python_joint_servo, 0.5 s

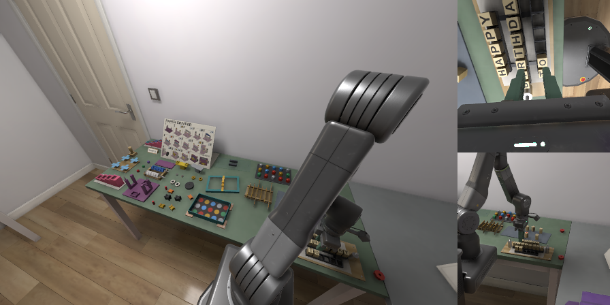R joints 32 35 120 -1 25 -120, 290 -224 88, 0 -1 -100, -100 3 0, 27. Torso joints 475. Base. Camera -88 29 751, 75 27 -60, 34 -94 0
arm.servo_j([0.562, 0.603, 2.093, -0.013, 0.442, -2.095])
arm.gripper.move(0.027)
torso.move(0.475)
base.move(0.000, 0.000, 0.000)

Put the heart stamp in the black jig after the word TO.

arm.servo_j([0.403, 0.684, 1.851, -0.004, 0.603, -1.634])
